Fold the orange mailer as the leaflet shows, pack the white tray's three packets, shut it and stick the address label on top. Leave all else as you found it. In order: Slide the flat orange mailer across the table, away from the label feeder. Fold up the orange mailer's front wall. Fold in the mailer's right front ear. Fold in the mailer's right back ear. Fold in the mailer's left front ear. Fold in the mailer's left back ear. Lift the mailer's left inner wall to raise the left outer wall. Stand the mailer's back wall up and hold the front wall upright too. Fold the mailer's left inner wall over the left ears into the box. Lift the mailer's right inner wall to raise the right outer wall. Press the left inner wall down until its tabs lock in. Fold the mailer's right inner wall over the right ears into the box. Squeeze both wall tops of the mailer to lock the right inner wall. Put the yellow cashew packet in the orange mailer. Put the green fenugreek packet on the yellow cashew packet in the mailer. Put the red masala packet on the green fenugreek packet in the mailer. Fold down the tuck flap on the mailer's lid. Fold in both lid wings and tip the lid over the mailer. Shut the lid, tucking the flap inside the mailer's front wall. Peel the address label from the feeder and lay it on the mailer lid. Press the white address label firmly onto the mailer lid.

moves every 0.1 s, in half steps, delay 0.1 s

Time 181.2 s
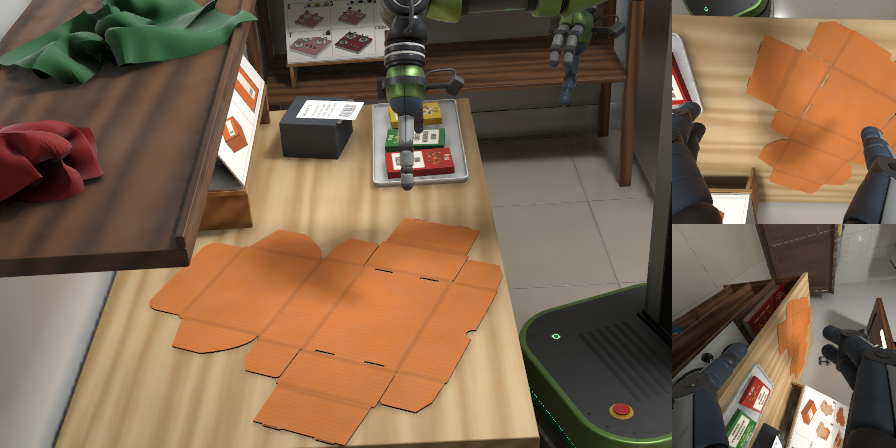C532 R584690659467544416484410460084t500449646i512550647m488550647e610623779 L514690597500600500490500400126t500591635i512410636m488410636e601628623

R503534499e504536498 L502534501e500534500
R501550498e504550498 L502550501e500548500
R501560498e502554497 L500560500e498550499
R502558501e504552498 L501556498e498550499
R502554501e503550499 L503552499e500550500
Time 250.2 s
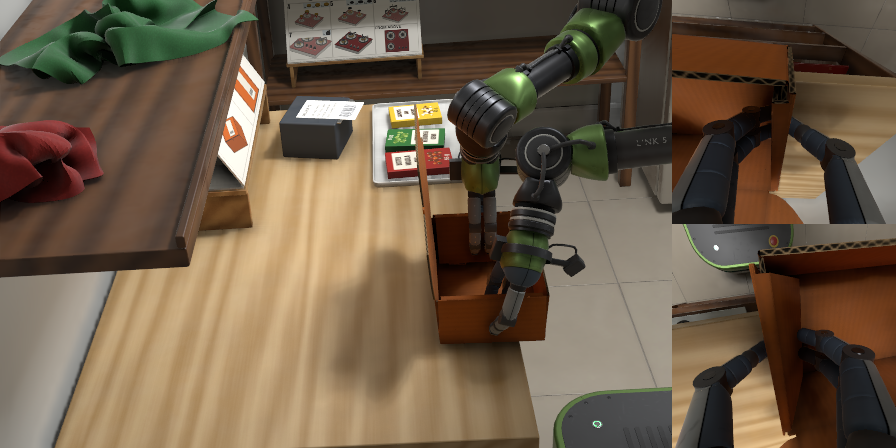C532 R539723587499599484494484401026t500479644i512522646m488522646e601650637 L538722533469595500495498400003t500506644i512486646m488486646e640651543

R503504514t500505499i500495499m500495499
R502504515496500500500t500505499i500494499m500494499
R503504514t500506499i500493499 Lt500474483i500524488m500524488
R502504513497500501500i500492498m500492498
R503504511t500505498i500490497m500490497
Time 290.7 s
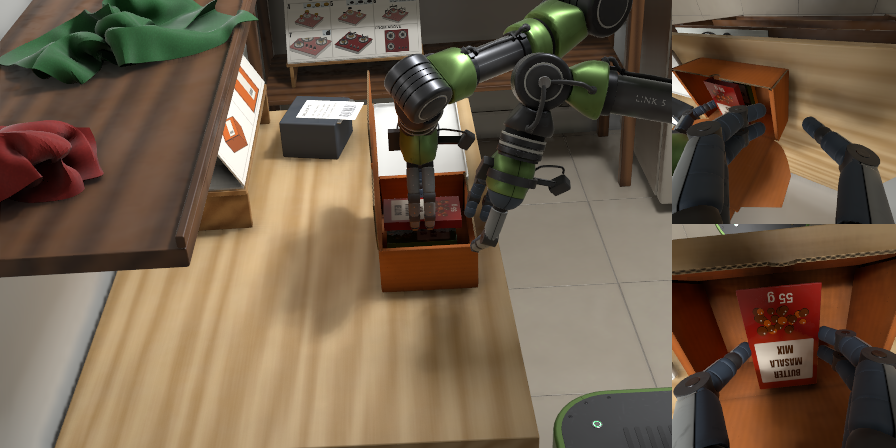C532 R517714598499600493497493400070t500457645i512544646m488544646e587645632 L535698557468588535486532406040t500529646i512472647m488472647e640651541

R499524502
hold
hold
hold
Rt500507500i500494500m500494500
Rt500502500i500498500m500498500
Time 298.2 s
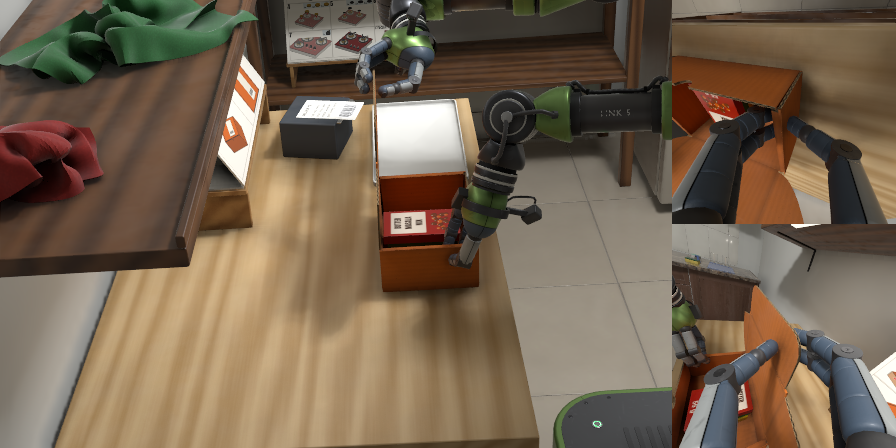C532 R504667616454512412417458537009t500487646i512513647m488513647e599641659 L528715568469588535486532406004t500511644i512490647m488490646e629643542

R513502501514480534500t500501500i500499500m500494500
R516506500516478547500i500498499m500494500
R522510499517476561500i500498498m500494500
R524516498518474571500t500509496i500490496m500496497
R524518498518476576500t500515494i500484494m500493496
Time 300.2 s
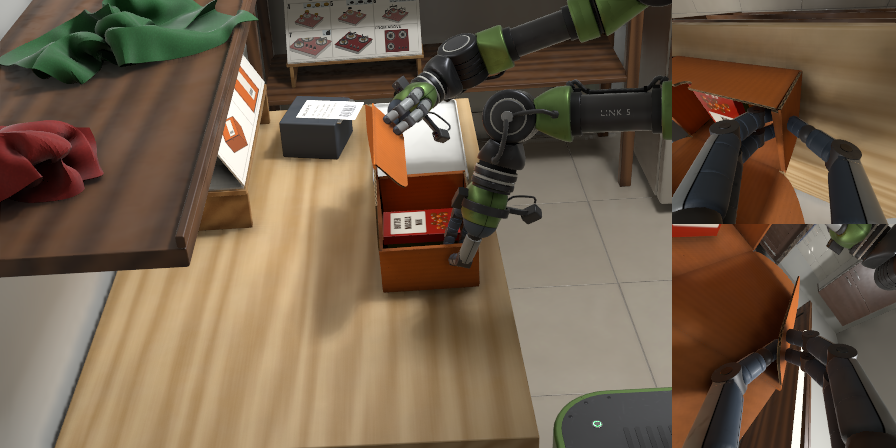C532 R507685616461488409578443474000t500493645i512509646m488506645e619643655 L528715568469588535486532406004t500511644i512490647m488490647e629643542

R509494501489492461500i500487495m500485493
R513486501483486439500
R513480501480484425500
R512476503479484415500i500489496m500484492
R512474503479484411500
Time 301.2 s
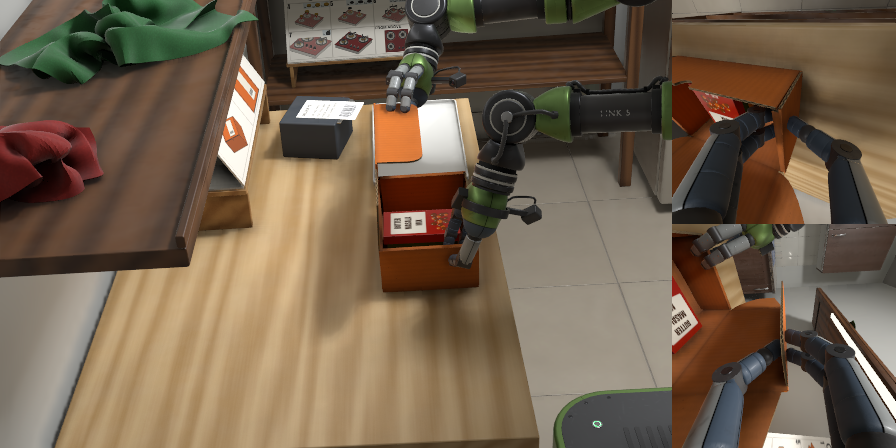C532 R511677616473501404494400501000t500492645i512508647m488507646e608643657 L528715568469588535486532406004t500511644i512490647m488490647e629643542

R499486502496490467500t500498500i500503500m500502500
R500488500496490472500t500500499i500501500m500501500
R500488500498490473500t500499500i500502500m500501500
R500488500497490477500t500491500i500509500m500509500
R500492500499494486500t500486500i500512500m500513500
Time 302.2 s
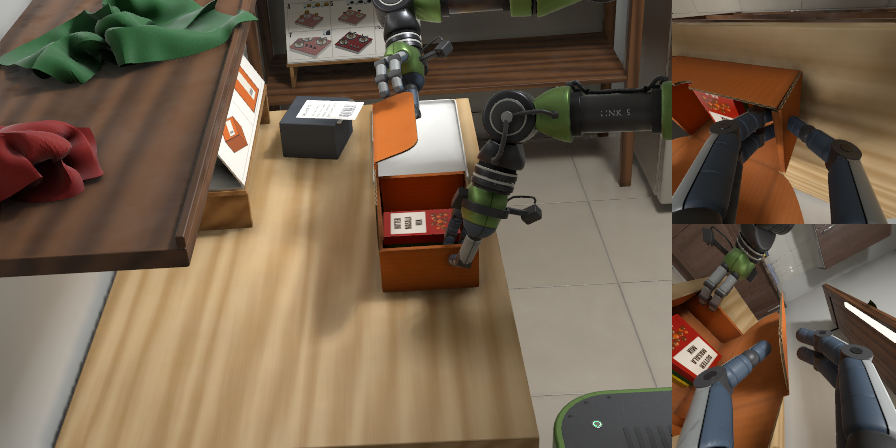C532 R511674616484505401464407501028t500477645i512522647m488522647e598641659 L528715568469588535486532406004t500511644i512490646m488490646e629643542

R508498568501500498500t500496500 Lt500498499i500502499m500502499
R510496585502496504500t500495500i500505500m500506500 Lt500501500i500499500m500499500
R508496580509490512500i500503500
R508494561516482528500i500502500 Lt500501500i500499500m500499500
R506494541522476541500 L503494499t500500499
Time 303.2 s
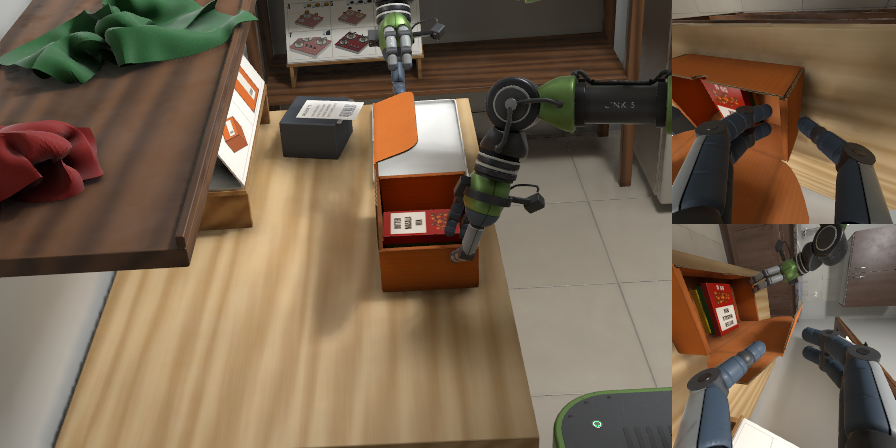C532 R513673636503526403512404475040t500471645i512528647m488528647e597640662 L529707567469588535486532406035t500527645i512476646m488476646e633642541

R504492516530468560500 L495432427512540491500t500502500
R500492516531466558500 L481424412516556493500
R495494513534466555500 L468416413514564499500
R484494511538466553500 L456412429512568507500
R474494508539466551500 L443412447508568514500
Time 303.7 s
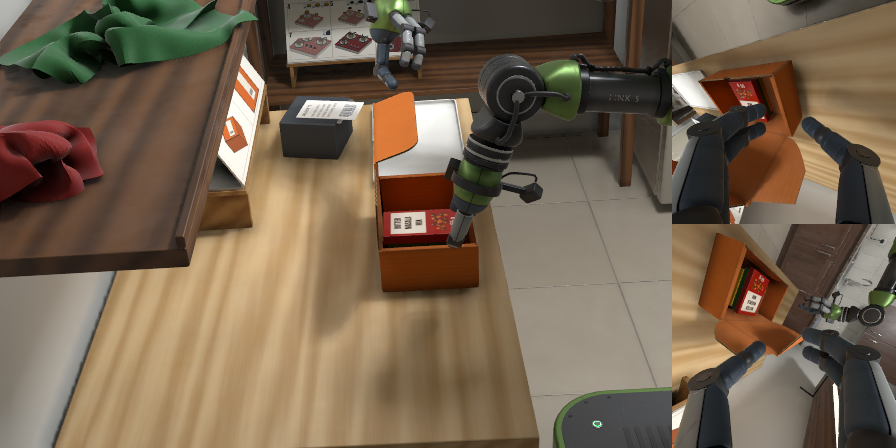C532 R513672640510552415560429463040t500471645i512528647m488528647e601642660 L526691552487585552456542420040t500529645i512472646m488472646e625643546

R466496506541466548500 L429422471504568521500
R461498502542468546500 L415434494501566526500
R463504496539472540500 L407450515499564530500
R468514490534478532500 L409466527497556528500
R477526484523484523500 L427490533497544524500
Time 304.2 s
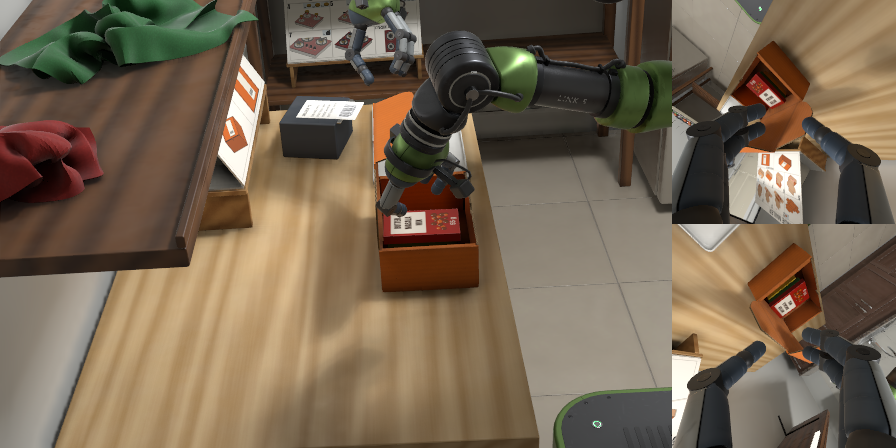C532 R505673641505578438588467466040t500471645i512528647m488528647e601642658 L509676549501583556417532455040t500529645i512472646m488472646e604642542

R486536480514490515500 L451514536499530518500
R494546478 L475538534500516512500
R500548477 L492550533
R501534482 L501540522
L503522511
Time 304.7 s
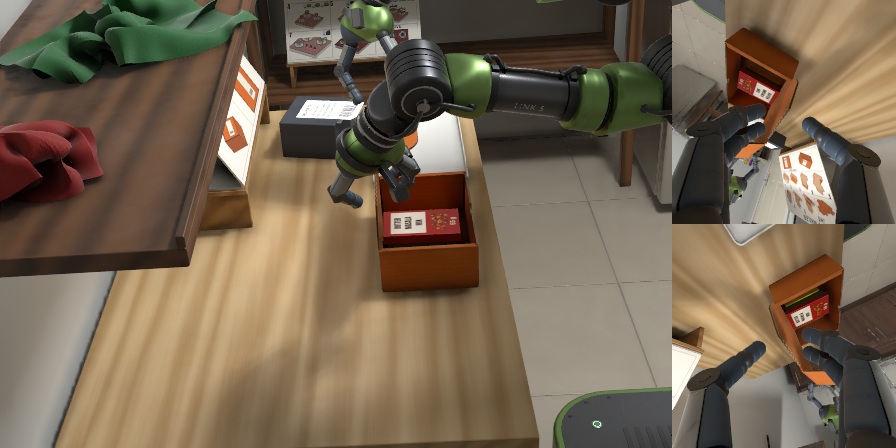C532 R502682637502583445592477469040t500471645i512528647m488528647e603642657 L500682556503584555407523471040t500529645i512472646m488472646e600642543

hold
hold
hold
R503510495500502500500t500504500i500496500m500496500 L501510505t500496500i500504500m500504500
R502522489500506500500t500503499i500497499m500497499 L502522513i500502500m500502500
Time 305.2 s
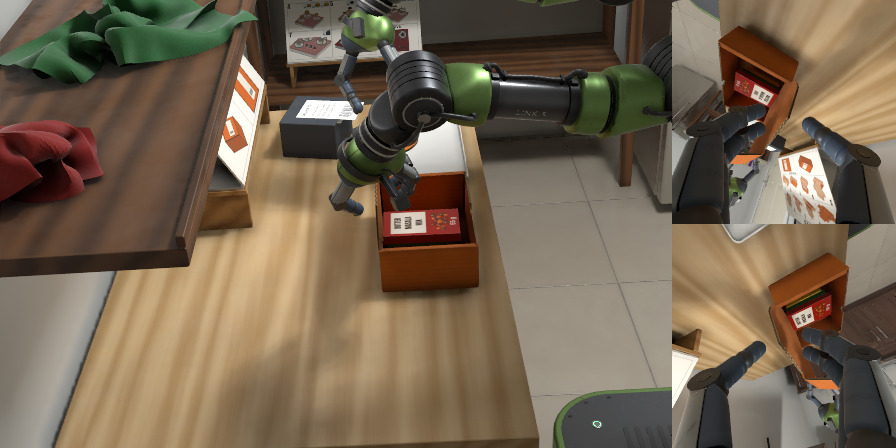C532 R502684636501583445592478469039t500471645i512527647m488527647e603642656 L500684557502584555407522470039t500528645i512472646m488473646e600642543

R502532485500508500500t500512497i500490498m500491498 L501530517500502500500t500488497i500509498m500509498
R502532485t500504500i500495500m500495500 L501530517t500495500i500504500m500504500
R503522490502504501500 L500520512t500496501i500504501m500504501
R503510495t500501502i500497501m500497501 L500510507i500503501m500503501
Rt500501500i500498500m500499500 Lt500499500i500501500m500501500
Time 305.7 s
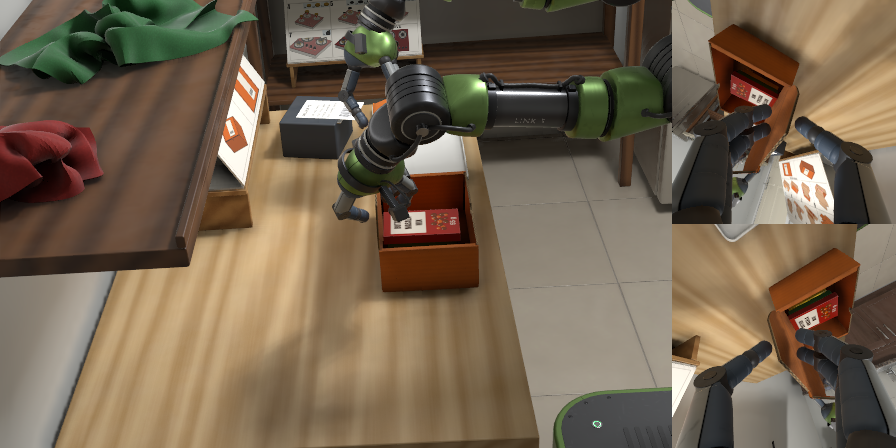C532 R502690633499584445591478465026t500478645i512520646m488521646e605642656 L499689560503583555407523471025t500521646i512479647m488479647e600642543

Rt500510497i500492498m500492498 Lt500492497i500506498m500506498
Rt500503499i500498499m500498499 Lt500499500i500502500m500502500
Rt500508498i500494498m500493498 Lt500496499i500503499m500503499
Rt500500502i500498501m500498501 Lt500500501i500501501m500501501
Rt500501502 Lt500498501i500503501m500503501
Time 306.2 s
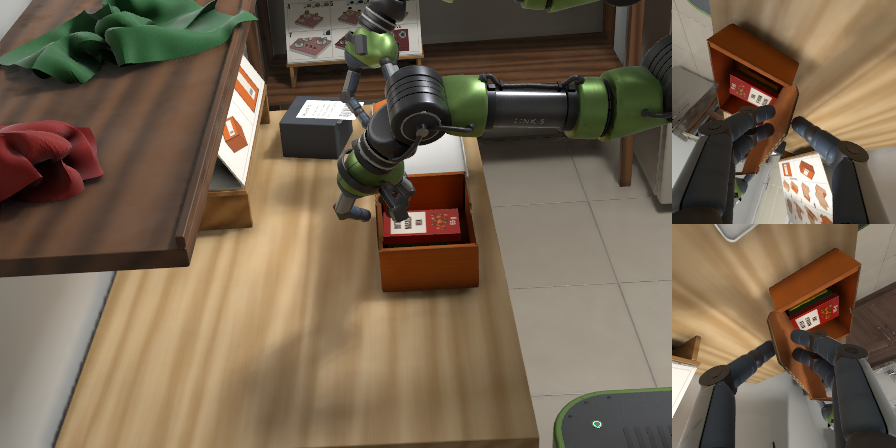C532 R502690633499584445591478465011t500486644i512514645m488514645e605642656 L499689560503584555407522471016t500516644i512483646m488483646e600642543

Rt500500501i500500501m500500501 Li500503501m500503501
Rt500511495i500492497m500491497 Lt500497499i500503499m500503499
Rt500503499i500498500m500498500 Lt500487494i500510496m500511496
Rt500507497i500494498m500494498 Lt500497499i500503499m500503499
Rt500513494i500490496m500488495 Lt500492497i500507498m500507498
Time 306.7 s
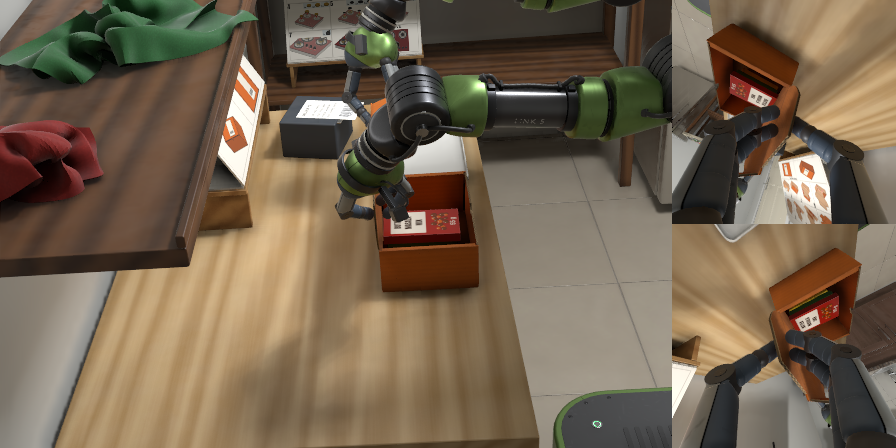C532 R502690633499584445591478465005t500489643i512510645m488512646e605642656 L499690560503584555407522471004t500510643i512490644m488488645e600642543

Rt500520490i500485493m500482492 Lt500486494i500511496m500514495
Rt500517491 Lt500480489i500515493m500518492
Rt500517491i500489495m500481491 Lt500483490
Ri500488495 L503498499t500482490i500512495m500520491
R504498500500506500500 L504498500500496500500t500483491
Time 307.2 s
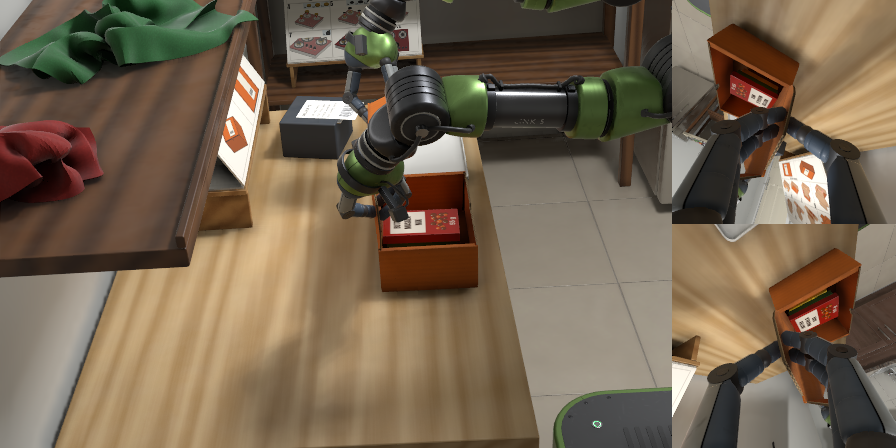C532 R502690633499584445591478465000t500493642i512505643m488511645e605642656 L499690560503583555407522471000t500507642i512495643m488489645e600642543

R513498498496526502500 L513498501502476504500
R524498495494548506500 L524498503504452505500m500519491
R533498492493564508500 L535500507508436507500
R536498487491570507500 L539500509509430505500
R536500479489570503500 L539500516512428500500
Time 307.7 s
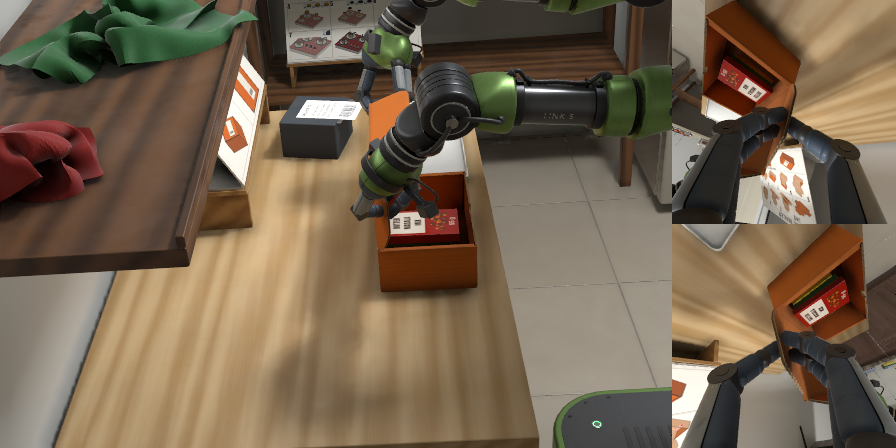C532 R506690632478581446574479437000t500493642i512504643m488511645e618643655 L504690561481581555421521442000t500507642i512496643m488489645e614643545

R533500473485570498500 L537500524515430495500
R528502468482568499500 L533502531518430497500
R528502465481568505500 L531504535520432502500
R527506463480566514500 L532506536519434511500
R530508462481562524500t500516492i500487493m500483492 L533510534520436521500
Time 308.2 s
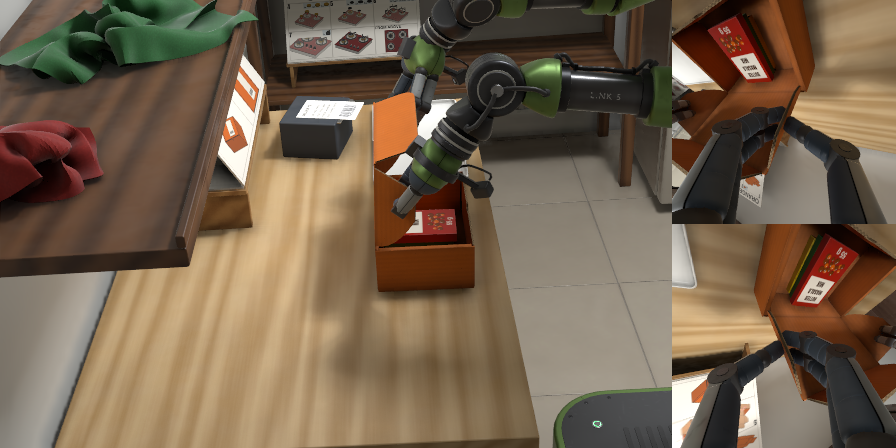C532 R512690626450574456534470411000t500493642i512505644m488509645e629643658 L510690567453575547460530413000t500507642i512494644m488491645e629643543

R534516467482556534500 L536516533521442531500i500513493
R536522470485548545500 L537524527519450542500
R537530478489534554500 L539532521516464551500
R538536483495520560500 L538536514511478560500t500484492i500515492m500516492
R536542491502502564500i500485492 L538542506503496565500
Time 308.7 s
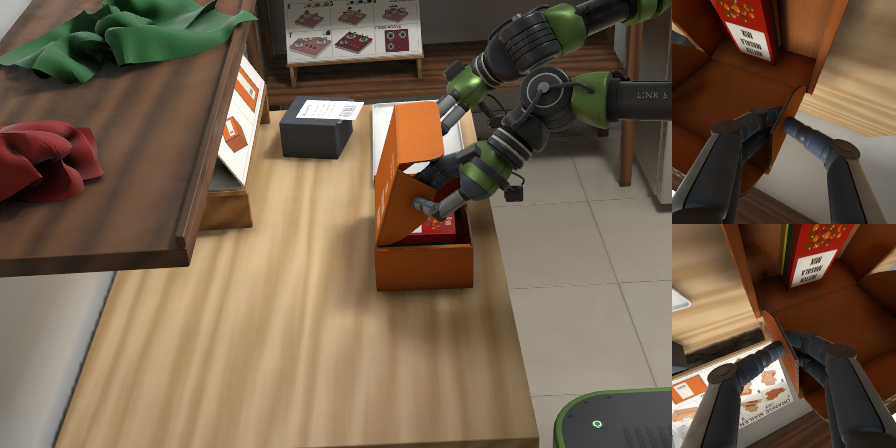C532 R519695621417548472513468406000t500493642i512506644m488508645e636641667 L517695571418548532483532407000t500507642i512493644m488491645e641640534

R534544497509490563500 L535546500496510565500
R531546502514482562500 L531548495488520563500
R527544505519478558500 L527546493486522559500
R520534502516480544500 L520536498488520547500
R512518500508488526500 L512520503
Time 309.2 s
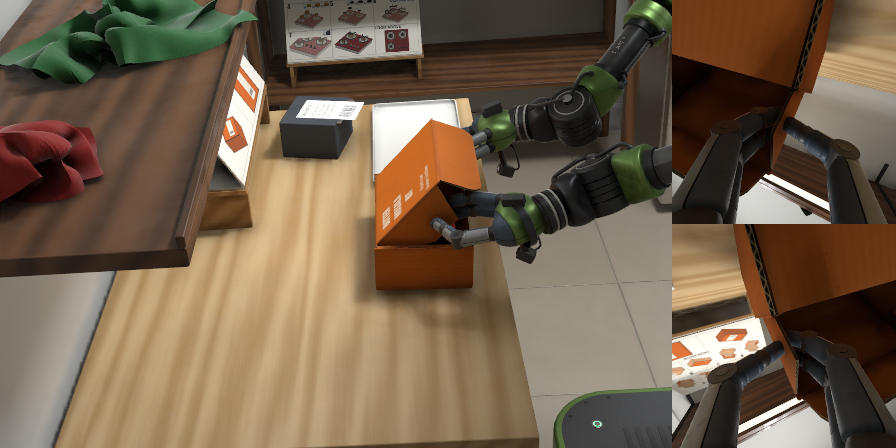C532 R525704622407511465533488406000t500493642i512507644m488508645e634642668 L523704570409511540462512408000t500507642i512493644m488492645e639640533

Rt500515493i500483491m500485492
Lt500485493i500517491
R499496497502500501500 L500498500499500502500
R498496499
hold
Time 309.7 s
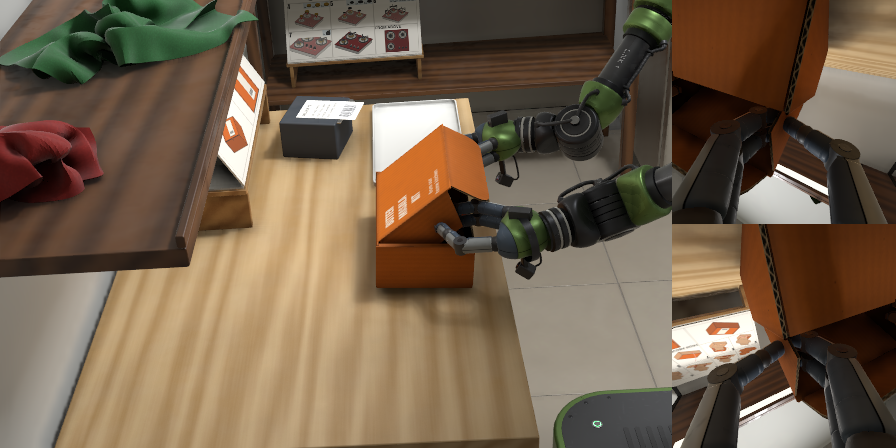C532 R526705622407507463536491407000t500493642i512507644m488507645e633642667 L524705570409507542459510409000t500507642i512493645m488492645e638640534

Lm500514493
Lt500493497i500508496m500507497
Ri500482489m500486492 Lt500501500i500500501m500499500
Lt500502500i500498500m500498500
Lt500503500i500497500m500497500
Lt500503500i500496499m500496500
hold
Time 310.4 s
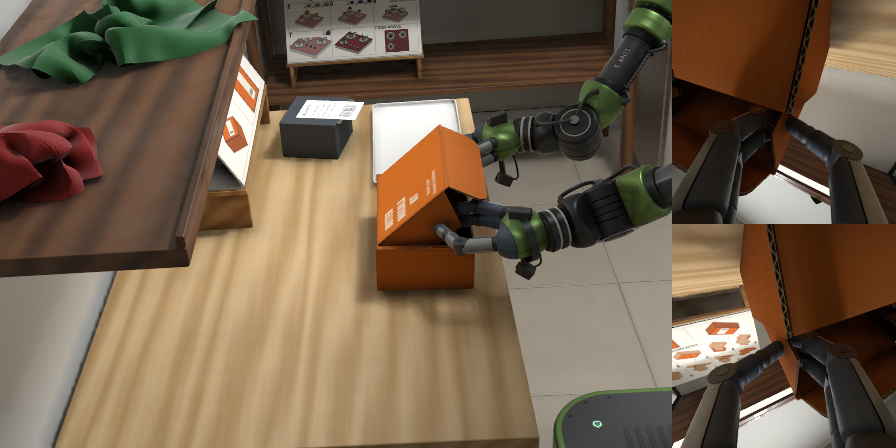C532 R525705622407508463536491407000t500493642i512506644m488508645e633642667 L524705571409507542459510409004t500511643i512490645m488490645e638640534

Li500498500
hold
Lt500507501i500494501m500493500
Lt500511502i500493502m500493501
Lt500512502i500493501m500493501
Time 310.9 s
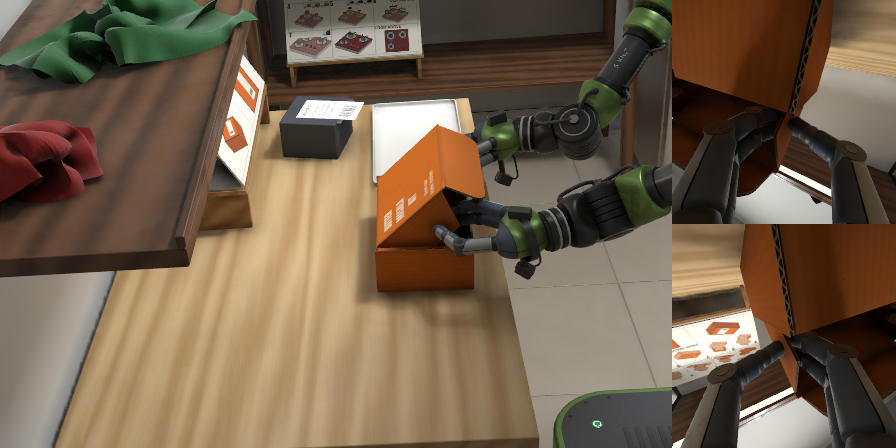C532 R525705622407508464536491407000t500493642i512506644m488508645e633642667 L524705570409507542459510409014t500516643i512486645m488485645e638640534

Rt500514494m500485492 Lt500508502i500495501
L518498497t500501501
L545498492t500498500
L568498484t500497500
L578496479
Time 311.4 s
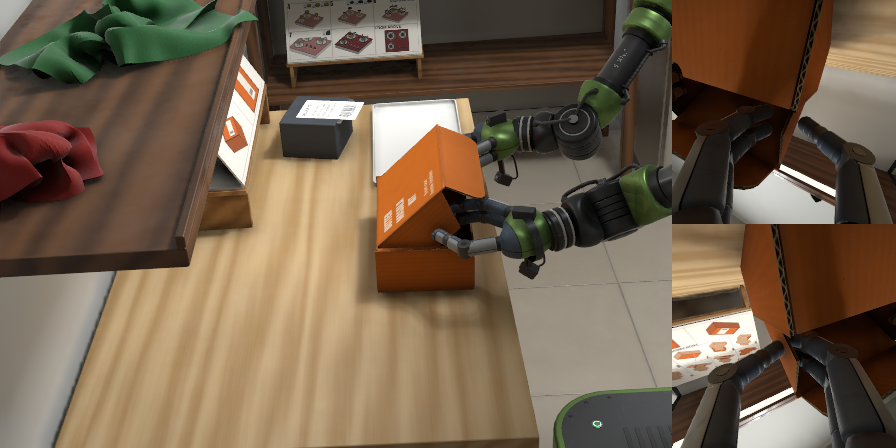C532 R525705622407508464536491407000t500493642i512506644m488508645e633642667 L528705570409507542459510409027t500523645i512480646m488480646e641639531

L580488464
L575478445t500501500i500498500m500498500
L563454445t500504500i500495500m500495500
L546424462501500498500t500501500i500499500m500498500
Ri500481489 L524410487510496492500t500508500i500492500m500492500
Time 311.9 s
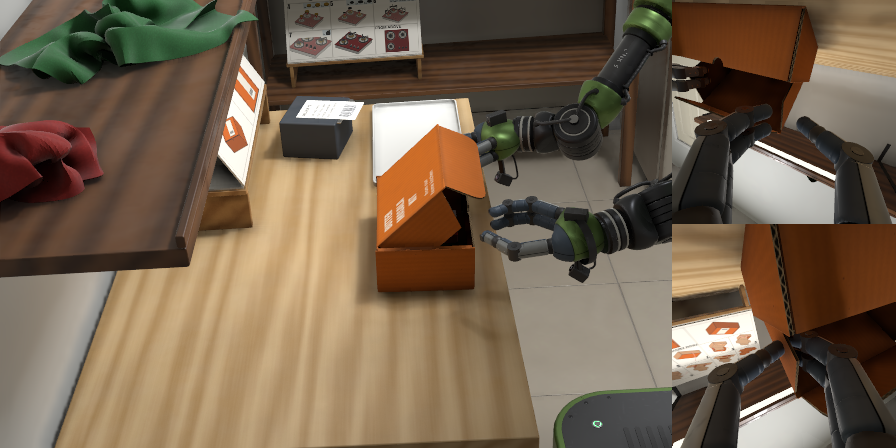C532 R525705621407508464536491407000t500493642i512506644m488508645e633642667 L544699560409508542459510409030t500524645i512477646m488477646e657632523

L507418504522490478500t500504500i500497500m500497500
L496440514536482463500t500509500i500491500m500491500
L489462519546478450500
R500500500 L487474522553476443500
L486478524556476441500
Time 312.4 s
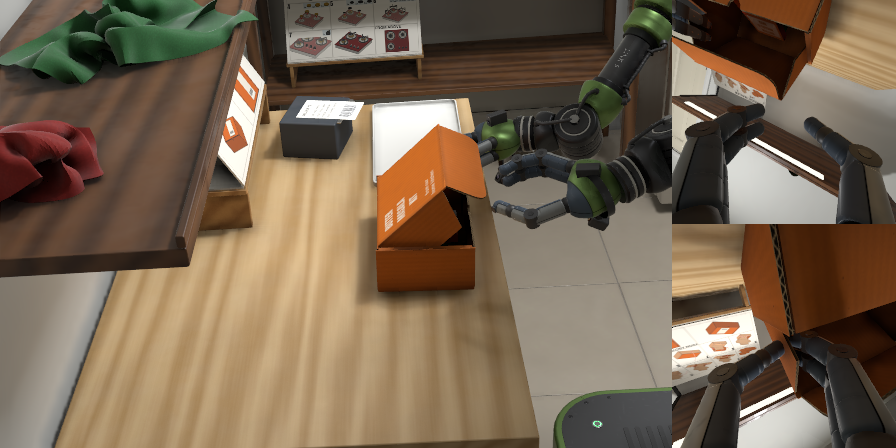C532 R525705621407508464536491407000t500493642i512506644m488508645e633642667 L545685561408521534475538411048t500533645i512469647m488469647e661626512

L487478525559476440500
L486476524559476440500
L484476523559476440500
Rt500513494i500481488 L481476524556476441500
L481478524557476439500
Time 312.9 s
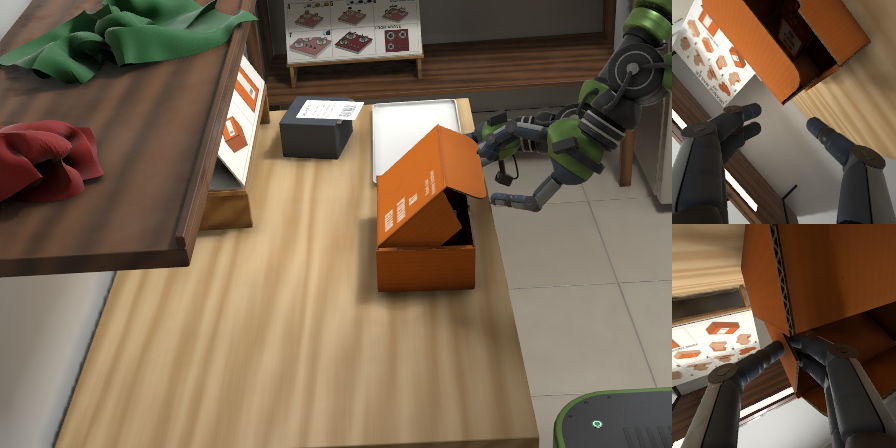C532 R525705621407508464536491407000t500493642i512506644m488508645e633642667 L541681565417546531518575437050t500534645i512467646m488467646e662630528

L482478522557476439500
L483478520559476440500
L482480519558476442500
L483480518558476442500
L484482516558474446500
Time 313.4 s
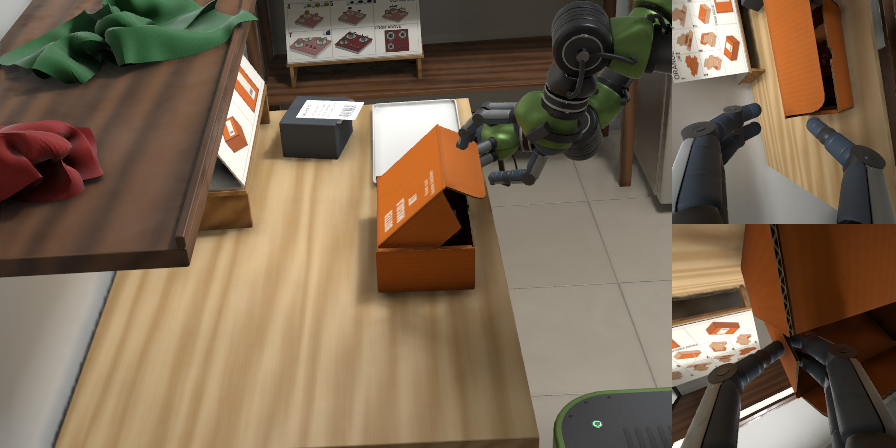C532 R525705621407508464536491407000t500493642i512506644m488508645e633642667 L538676570435563542562576481050t500534645i512467646m488467646e646639543

L485496537546480458500
L486518573530492474500
L491536604514504485500
Rt500513495i500480488 L494542620507508492500
L496534596502508497500
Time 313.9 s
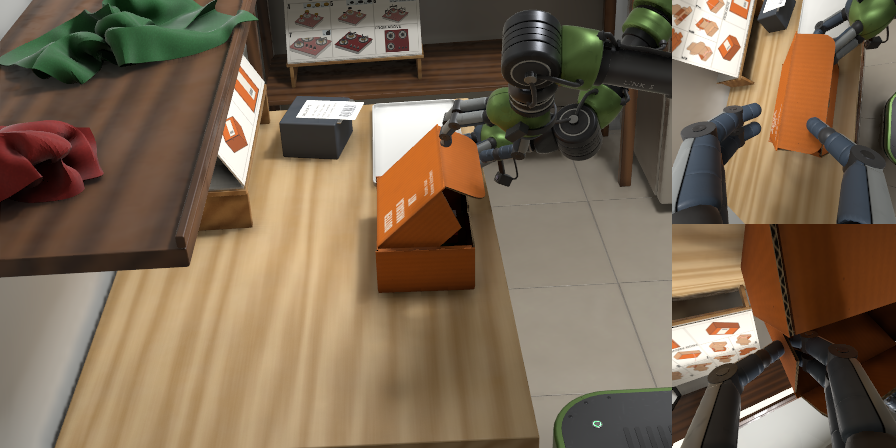C532 R525705621407508464535491407000t500493642i512506644m488508645e633642667 L534679584447565555580560505050t500534645i512467646m488467646e634642543

L499520556501504498500
hold
L502502504
hold
hold
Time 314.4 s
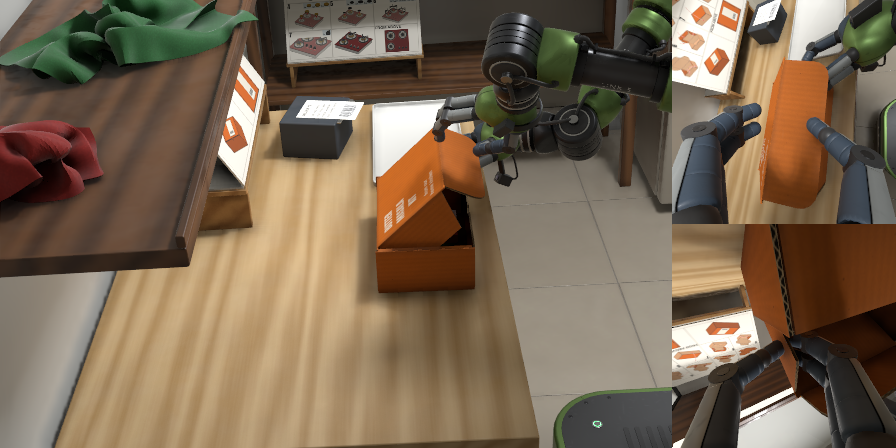C532 R525705621407508464535491407000t500493643i512506644m488508645e633642667 L534682594450566556581559504050t500534645i512467646m488467646e631642542

L498504499
Rt500512495i500481488 L489512498
Rt500506498i500490495m500493496 L483518497
Rt500499500i500500501m500501500 L481520496
Rt500498500i500501500m500502500 L486516496
